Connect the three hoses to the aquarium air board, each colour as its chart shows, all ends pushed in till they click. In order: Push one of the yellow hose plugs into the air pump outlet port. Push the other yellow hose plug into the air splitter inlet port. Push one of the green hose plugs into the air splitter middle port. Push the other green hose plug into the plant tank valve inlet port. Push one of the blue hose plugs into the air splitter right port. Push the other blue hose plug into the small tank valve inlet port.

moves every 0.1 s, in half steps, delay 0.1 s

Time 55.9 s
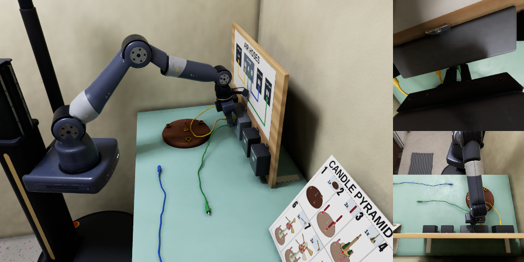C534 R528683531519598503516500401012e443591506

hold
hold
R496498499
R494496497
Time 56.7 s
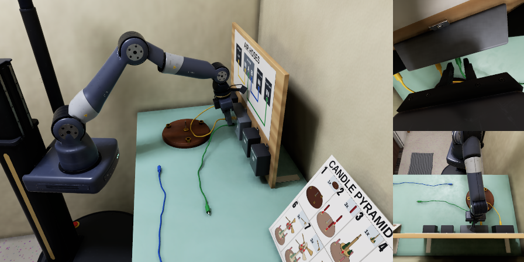C534 R522675527519598502509500400026e437584503

R460466415500538500500
R464480400500544500500
R469492390500546500500
R472498387500546500500
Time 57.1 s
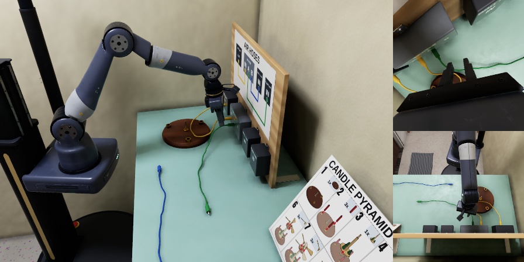C534 R516671510520598497482501402026e429576495

R474502387500548500500
R476504388499548501500
R477504390499546501500
R476506388500546500500
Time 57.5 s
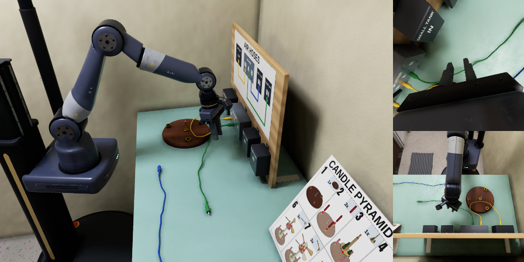C534 R510672482517598490445501417026e426574486

R476506388499546499500
R476506391497546500500
R476508391499546501500
R476512391500546500500
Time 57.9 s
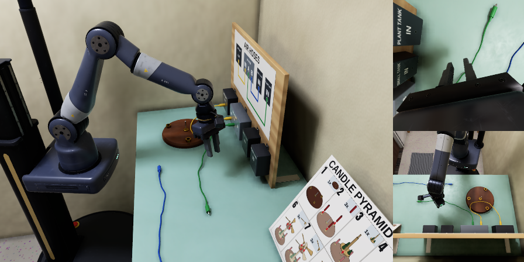C534 R505674458512598484419500442026e426574478

R476518394499546499500
R477526398497544500500
R480534415499538501500
R483538432500534500500
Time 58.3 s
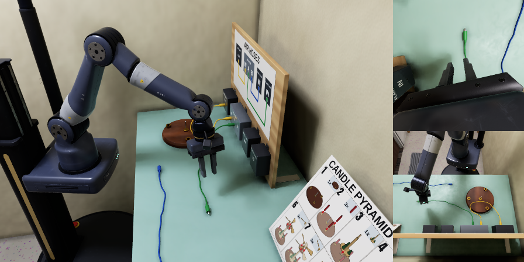C534 R501679436506598481404500471026e429578468

R489536452499524499500
R493530470497514500500
R494518486499508501500
hold
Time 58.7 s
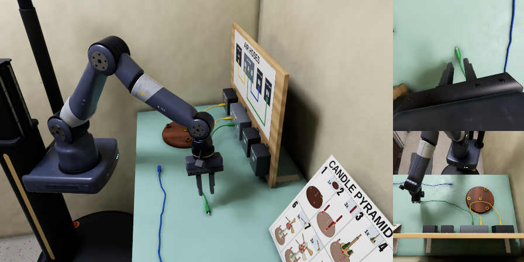C534 R499686428503598480401500484026e432581464

hold
hold
R503518497
R504538493500498497500
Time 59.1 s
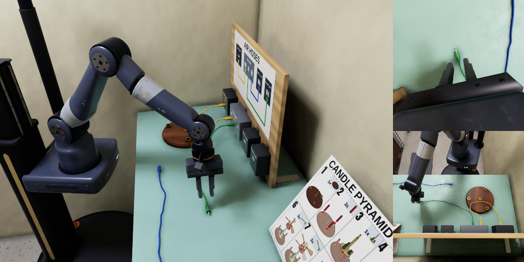C534 R500688428503598480401500484026e433582464

R503542492
R500534492500498500500
R500526494
R500520497
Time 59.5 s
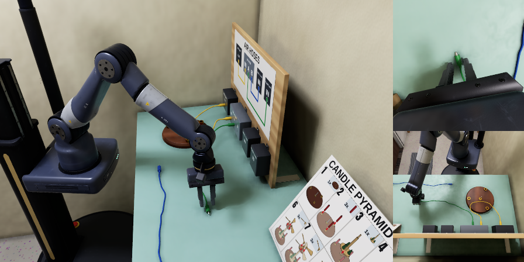C534 R500696426504598480401500483026e437586462

R500512497
R497508497
R499506499
R499506499
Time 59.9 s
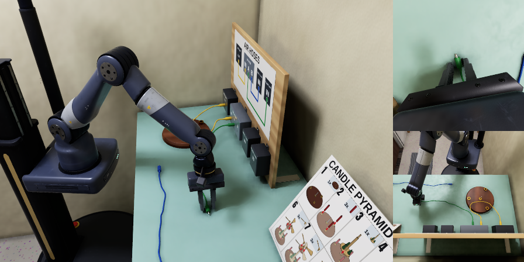C534 R501698426504598480401500483026e438587461

hold
hold
R499498501500500500474
hold
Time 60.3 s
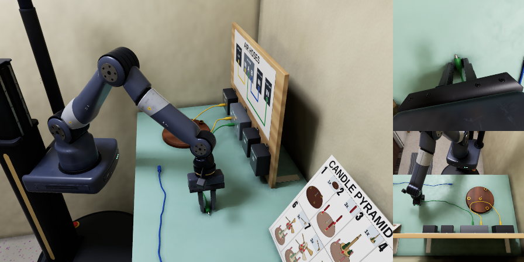C534 R501699426504598480401500483022e438588461

hold
R499498499
hold
hold
hold
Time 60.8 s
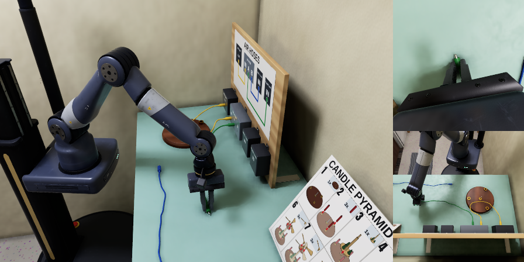C534 R501699426504598480401500483013e438588461

R500476506500496500500
R503452508500488500500
R504438513500474500500
R507436516500458500500
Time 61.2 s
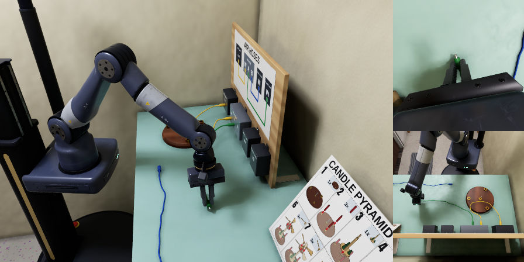C534 R501690427506598480404500473013e434583463

R510438521500452500500
R513442527501450499500
R516450535501450501500
R518458544501450501500
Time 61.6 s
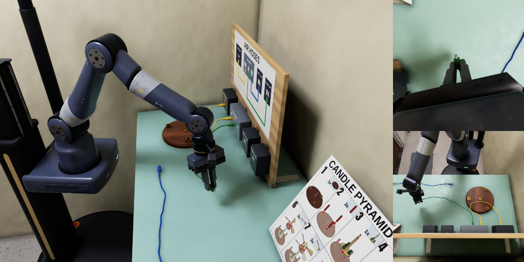C534 R505677435513598485424500435013e428578467

R523472551500450500500
R526486557500450500500
R527498558501450501500
R528506559501450501500
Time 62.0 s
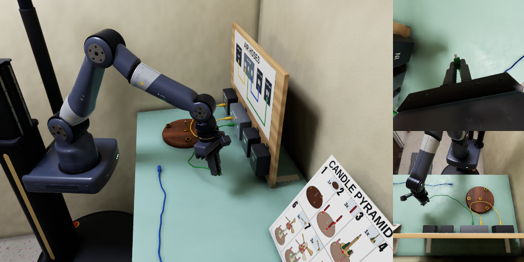C534 R511675447517598491454500411013e429577471

R533510555501452499500
R538514549500450500500
R542516542501450501500
R548518537500450500500
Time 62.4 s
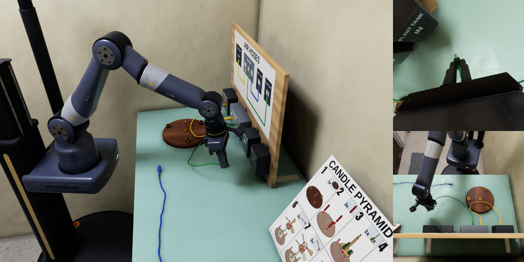C534 R518678457518598497486500401013e434581473

R554518528500454500500
R554518520500458500500
R547518513501474499500
R537514508501490499500
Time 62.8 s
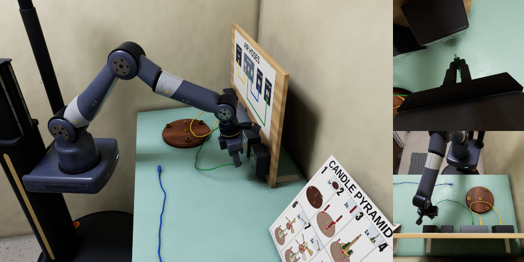C534 R531682462518598503516500401013e443590473

R520506503
hold
hold
R497498500
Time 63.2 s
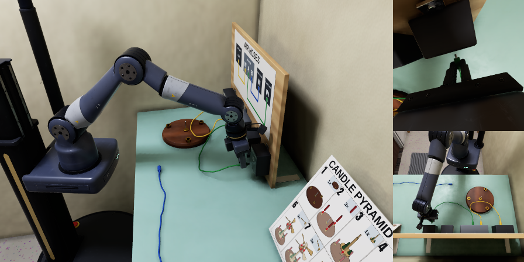C534 R533683462518598503516500401013e445592473

hold
R500498500500498500500
R506498500
R511498500
R511498500
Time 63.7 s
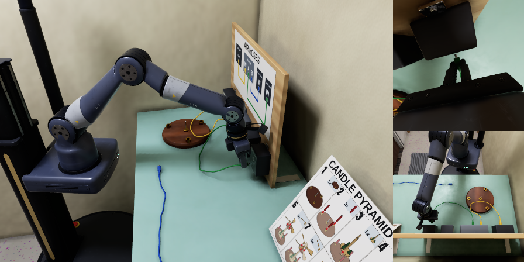C534 R534683462518598503517500401013e446593473

R511498500
R510498501
R510498501
R511498503
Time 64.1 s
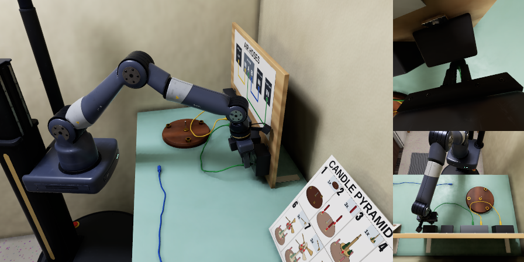C534 R536683462517598503517500401013e448596473

R514498503
R516498504
R518498504
R521498504
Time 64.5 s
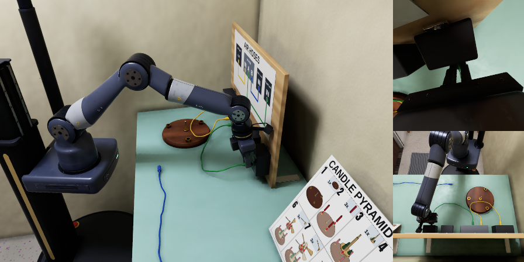C534 R538683463516599503517500401013e449598473

R520498506
R518498504500500494500
hold
R513498504
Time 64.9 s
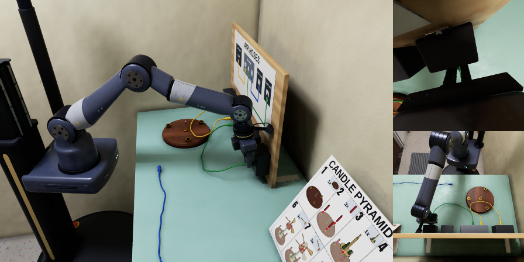C534 R538683463516599503516500401013e450598473

R507498501
R501498501
R499498501
R496498501
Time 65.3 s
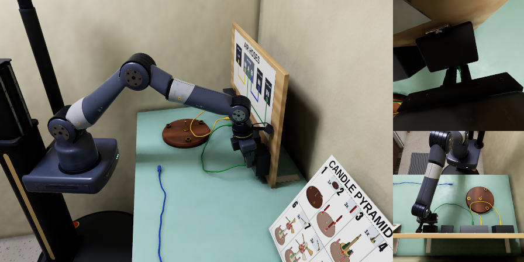C534 R538683463518598502516500401013e449597473

hold
hold
R497498503500500500513
hold
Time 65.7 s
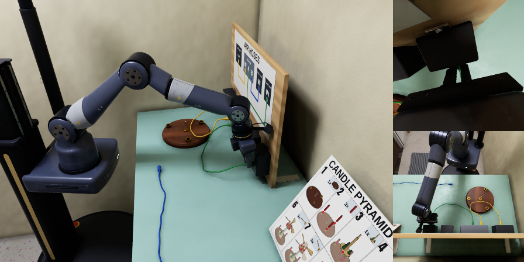C534 R538683463518598502516499401022e449596473

R497498500
hold
R496494499
R486478497500498500500
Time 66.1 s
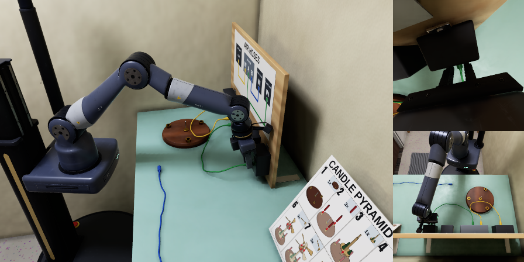C534 R537682463518598502517499401026e448596473

R470462496500494500500
R449454500501480499500
R431456504501466499500
R415466509500456500500
